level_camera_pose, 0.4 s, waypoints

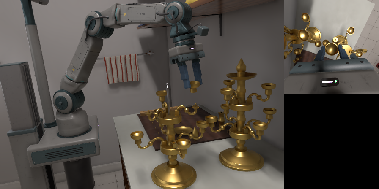R 150 148 712, 13 98 -16, -82 1 -57, 43. Base. Camera 479, -2 23 97, 100 10 0
R538537428513598484418501443043 B500500500

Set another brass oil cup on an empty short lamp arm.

R540539418513598483419501442033
